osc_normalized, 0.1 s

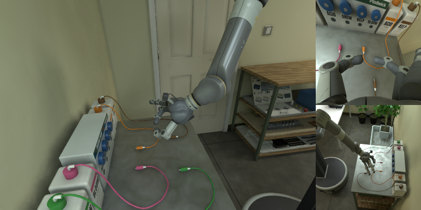R 690 -281 118, 72 -29 -63, -18 -96 23, 25, tips 0 -25 158, 30 124 157, 0 23 160, -30 124 157. Camera 769 263 509, -15 -87 -47, -98 21 -6

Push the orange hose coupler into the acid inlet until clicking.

[0.022, -0.006, -0.048, 0.023, -0.039, 0.032, 0.68, 0.000, 0.000, 0.000, 0.000, 0.000, 0.000, 0.000, 0.000, 0.000, 0.000, 0.000, 0.000]
